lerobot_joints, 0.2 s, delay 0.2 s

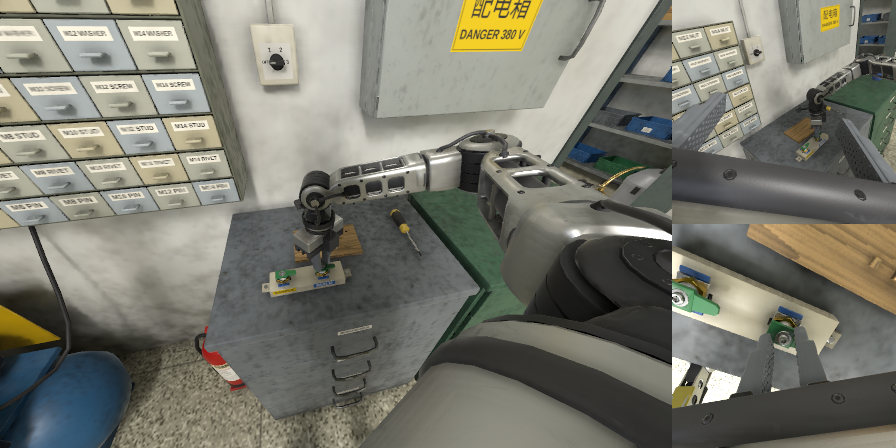R joints 81 54 -97 105 -99 78 40, 424 -244 64, 0 0 -100, 21 -98 0, 22. L joints 39 55 27 117 -55 81 -32, 331 255 512, 39 -92 -7, -87 -33 -37, 110. Torso joints 466. Base. Head -37 40. Camera 108 -51 499, 61 -46 -64, -60 -80 0
{"right_j1.pos": 81.3, "right_j2.pos": 54.5, "right_j3.pos": -97.4, "right_j4.pos": 105.3, "right_j5.pos": -98.9, "right_j6.pos": 77.6, "right_j7.pos": 40.2, "right_grip.pos": 20, "left_j1.pos": 38.5, "left_j2.pos": 54.6, "left_j3.pos": 26.8, "left_j4.pos": 117.1, "left_j5.pos": -54.8, "left_j6.pos": 80.8, "left_j7.pos": -32.2, "left_grip.pos": 100, "t1.pos": 465.9, "forward.pos": 0.0, "left.pos": 0.0, "turn_left.pos": 0.0, "pan.pos": -37.0, "tilt.pos": 40.0}

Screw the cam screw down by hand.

{"right_j1.pos": 83.8, "right_j2.pos": 54.4, "right_j3.pos": -100.4, "right_j4.pos": 105.6, "right_j5.pos": -97.9, "right_j6.pos": 76.3, "right_j7.pos": -11.2, "right_grip.pos": 20, "left_j1.pos": 39.0, "left_j2.pos": 54.9, "left_j3.pos": 26.4, "left_j4.pos": 117.0, "left_j5.pos": -54.6, "left_j6.pos": 80.7, "left_j7.pos": -32.1, "left_grip.pos": 100, "t1.pos": 464.1, "forward.pos": -0.2, "left.pos": 0.1, "turn_left.pos": 0.0, "pan.pos": -36.9, "tilt.pos": 40.0}
